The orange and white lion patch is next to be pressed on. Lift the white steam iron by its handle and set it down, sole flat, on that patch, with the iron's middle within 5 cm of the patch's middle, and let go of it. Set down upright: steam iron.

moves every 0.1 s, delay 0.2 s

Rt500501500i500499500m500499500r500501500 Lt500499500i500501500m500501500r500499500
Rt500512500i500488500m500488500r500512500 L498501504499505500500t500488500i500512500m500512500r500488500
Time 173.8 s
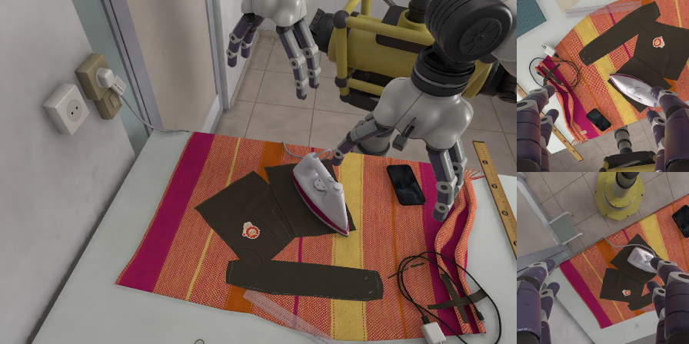C550 R509631449500600500579500439202t529383735i529616735m471616735r471384735e459565555 L573640366500600500421500561202t529617735i529383735m471383735r471617735e688578379

L495503509499512500500
Rt500510499i500490499m500490499r500510499 L493504513498517500500t500490500i500511500m500511500r500489500
Rt500506499i500490499m500490499r500510499 L493504514498519500500t500494500i500511500m500511500r500489500
Rt500505500i500489500m500489500r500511500 L493503515498518500500t500495500i500511500m500511500r500489500
Rt500506500i500488500m500488500r500512500 L493504514498518501500t500495500i500511500m500511500r500489500e496501500
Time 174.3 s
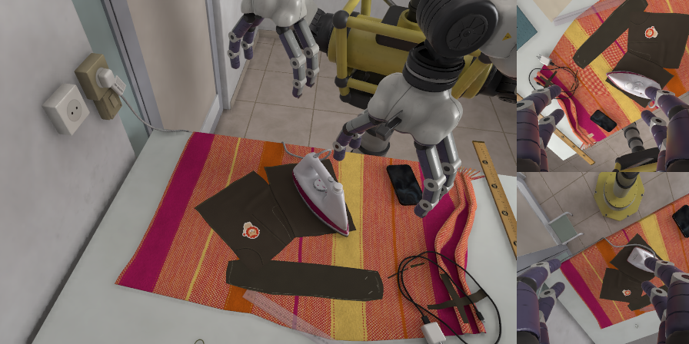C550 R509631449500600500579500439177t529398734i529600735m471600735r471400735e459565555 L570642371500600498437502578177t529602735i529400735m471400735r471600735e686580378

Rt500508500i500488500m500488500r500512500 L492505514498518501500t500493500i500511500m500511500r500489500e497501500
Rt500508500i500488500m500488500r500512500 L493504514499517501500t500492500i500511500m500511500r500489500e496502499
Rt500508500i500488500m500488500r500512500 L493504513499517500500t500492500i500511500m500511500r500489500
Rt500508500i500488500m500488500r500512500 L493504513498517500500t500491500i500511500m500511500r500489500
Rt500509500i500488500m500488500r500512500 L493504514498517500500t500491500i500511500m500511500r500489500
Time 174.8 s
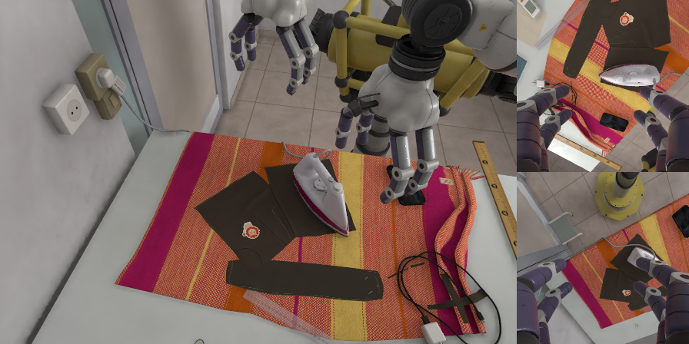C550 R509631449500600500579500439142t529412734i529579734m471579734r471421734e459565555 L565644379497600494471505596144t529589735i529419735m471419735r471581735e684581378

Rt500510500i500488500m500488500r500512500 L493503514499518501500t500491500i500511500m500511500r500489500
Rt500510500i500488500m500488500r500512500 L493504513499518501500t500491500i500512500m500512500r500488500
Rt500510500i500488500m500488500r500512500 L493505513499518500500t500490500i500512500m500512500r500488500
Rt500510500i500488500m500488500r500512500 L493505514498518500500t500490500i500512500m500512500r500488500e496502499
Rt500511500i500488500m500488500r500512500 L493504514498517500500t500491500i500512500m500512500r500488500
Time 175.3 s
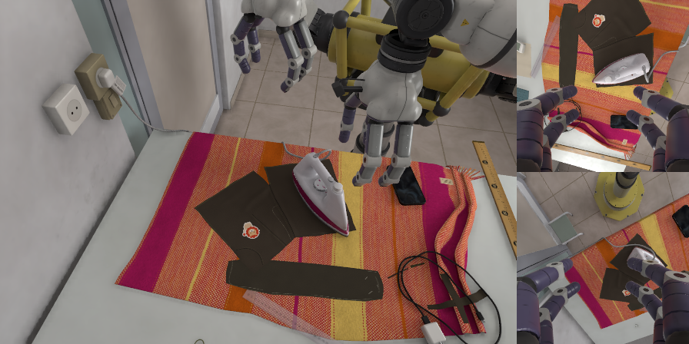C550 R509631449500600500579500439111t529426734i529562734m471562734r471438734e459565555 L562646386495600492502509600114t529575735i529436735m471436735r471564735e681584377

Rt500512500i500488500m500488500r500512500 L493504514499517501500t500489500i500512500m500512500r500488500
Rt500512500i500488500m500488500r500512500 L493505513499518501500t500489500i500505500m500505500r500495500
Rt500512500i500488500m500488500r500512500 L493506512499518500500t500488500i500505500m500505500r500495500
Rt500512500i500495500m500495500r500505500 L493506513498518500500t500488500
Rt500512500i500495500m500495500r500505500 L493506512498518501500t500497499i500507499m500507499r500493499e496505498
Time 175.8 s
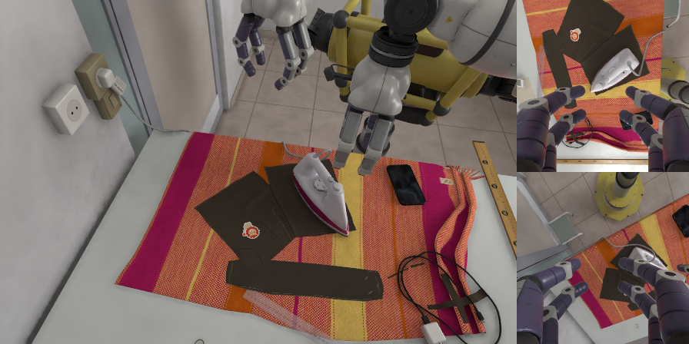C550 R509631449500600500579500439069t529447734i529542734m471542734r471458734e459565555 L557649394491599490540513591080t529555735i529450735m471450735r471550735e678587375

Rt500512500i500496500m500496500r500504500 L494507512499517501500t500488497i500521495m500521495r500479495e497505498
Rt500502499i500494499m500494499r500506499 L493508512499518500500t500494499i500506499m500506499r500494499
Rt500510497i500480495m500480495r500520495 L493508511499517500500t500486498i500512497m500512497r500488497
Rt500505500i500494499m500494499r500506499 L493509511499518501500t500503502i500488503m500488503r500512503
Rt500513498i500486496m500486496r500514496 L494510510498518501500i500489502m500489502r500511502
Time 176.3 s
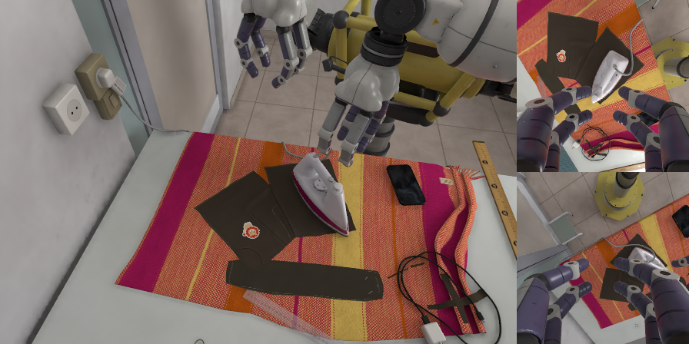C550 R509631449500600500579500439047t529460733i529532733m471532733r471468733e459565555 L554653399487599490566516574054t529543733i529463732m471463732r471537732e675590374

Rt500499501i500506502m500506502r500494502 L494512508498517500500
Rt500496502i500511503m500511503r500489503 L494513506498517500500t500502500e497510495
Rt500494502 L495515504499516500500e499511494
L497516501499513501500
L498512499500509501500
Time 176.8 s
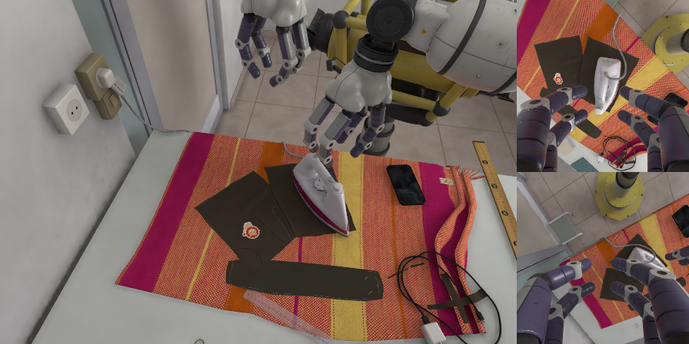C550 R509631449500600500579500439048t529463735i529536734m471536734r471464734e459565555 L550660404484598491588519545070t529548735i529453734m471453734r471547734e673596371

hold
Ri500501500m500501500r500499500
hold
Lt500499500i500501500m500501500r500499500
L499506500t500495500i500505500m500505500r500490500
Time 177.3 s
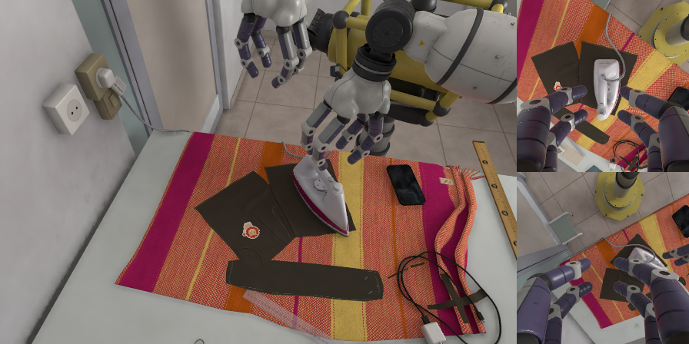C550 R509631449500600500579500439050t529462734i529538735m471538735r471462735e459565555 L550662403482598492590519540070t529548735i529453734m471453734r471547734e673599369

L497515499
L496524498t500495500i500504500m500504500r500496500
L495528497t500495500i500504500m500504500r500498500
L495527498t500495500i500504500m500504500e496510496
L495525499t500499500i500501500m500501500e496508497
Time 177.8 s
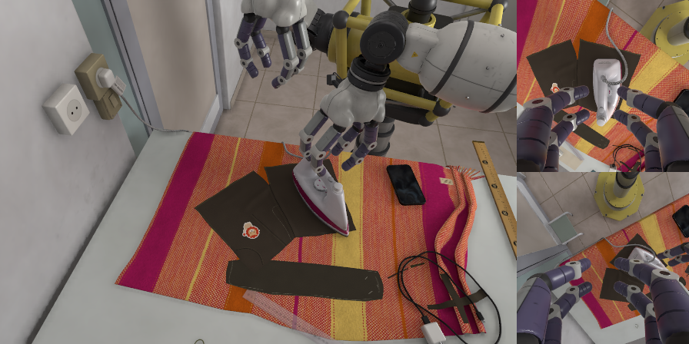C550 R509631449500600500579500439050t529462734i529538735m471538735r471462735e459565555 L548671403483598492590519540057t529541735i529458734m471458734r471539734e672604367

L497521499t500493498i500510498m500510498r500489498
L498517498t500499500i500500501m500500501r500499500
L498510498t500494499i500507499m500507499r500493499
L499504500t500503501i500497501m500497501r500505501
hold
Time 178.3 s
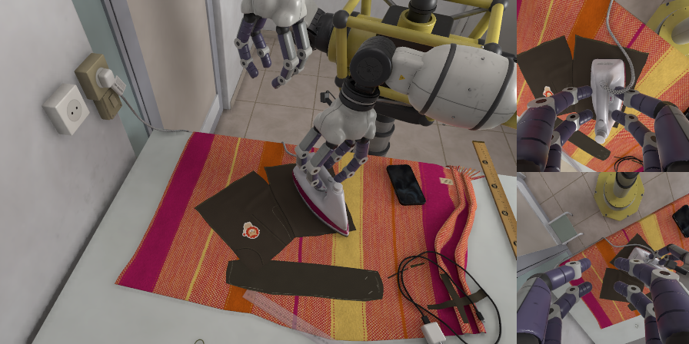C550 R509631449500600500579500439050t529462734i529538735m471538735r471462735e459565555 L546682402483598492590519540043t529534734i529465734m471465734r471532733e670608366

Lm500497501
Lt500499500i500501500m500501500r500500501
Lt500495500i500505500m500505500r500496500
Lr500495500
Lt500495500i500504500m500505500r500495500
Lt500495500i500505500m500505500r500495500
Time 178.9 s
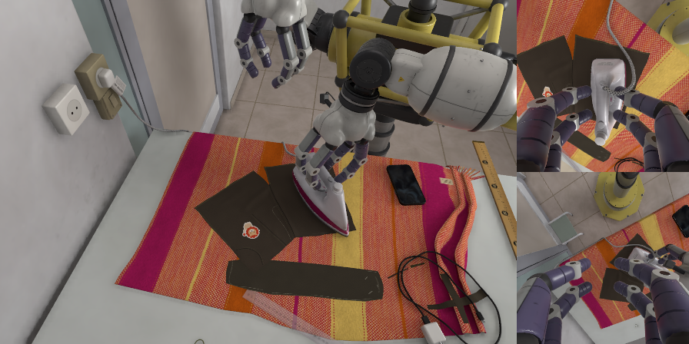C550 R509631449500600500579500439050t529462734i529538735m471538735r471462735e459565555 L546682402482598492590519540043t529534734i529466734m471466734r471535735e670608365

Lt500495500m500505500r500495500
Lt500495500i500504500m500505500r500495500
Lt500495500i500504500m500505500r500495500
Lt500495500i500504500m500505500r500495500
Lt500495500i500504500m500505500r500495500
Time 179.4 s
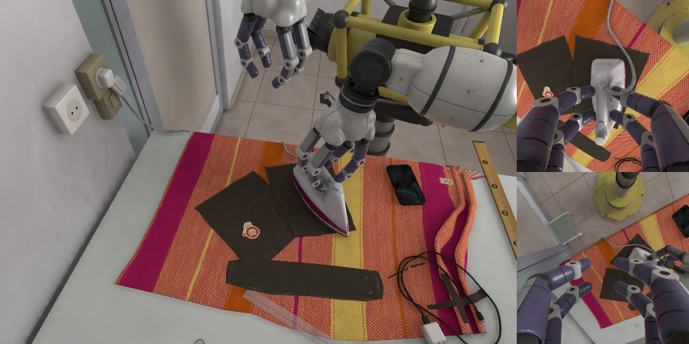C550 R509631449500600500579500439050t529462734i529538735m471538735r471462735e459565555 L546682402482598492590519540029t529526734i529472734m471473734r471527735e670608365

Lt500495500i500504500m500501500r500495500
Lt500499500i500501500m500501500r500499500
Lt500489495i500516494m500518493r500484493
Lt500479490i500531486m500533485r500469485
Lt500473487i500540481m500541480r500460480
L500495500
